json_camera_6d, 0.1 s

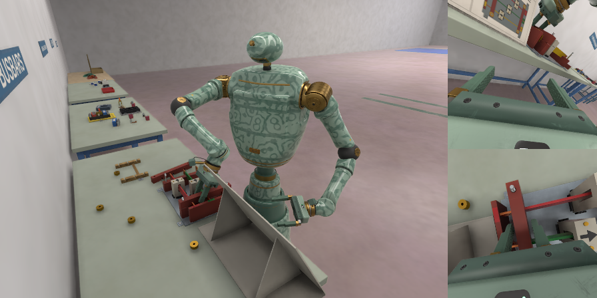R -101 196 1008, -38 91 17, -50 -36 79, 37. L 230 270 1062, -100 10 1, -6 -70 71, 110. Base. Camera 1532, -2 -90 -43
{"right": {"position": [-0.101, 0.196, 1.008], "rotation": [-0.775, -0.214, -0.594, -0.504, -0.358, 0.786], "gripper": 0.037}, "left": {"position": [0.230, 0.270, 1.062], "rotation": [-0.076, -0.707, -0.703, -0.064, -0.700, 0.711], "gripper": 0.110}, "base": [0.000, 0.000, 0.000]}

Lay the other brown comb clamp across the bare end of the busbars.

{"right": {"position": [-0.101, 0.194, 1.007], "rotation": [-0.775, -0.215, -0.594, -0.503, -0.358, 0.786], "gripper": 0.037}, "left": {"position": [0.230, 0.270, 1.062], "rotation": [-0.075, -0.707, -0.703, -0.064, -0.700, 0.711], "gripper": 0.110}, "base": [0.000, 0.000, 0.000]}
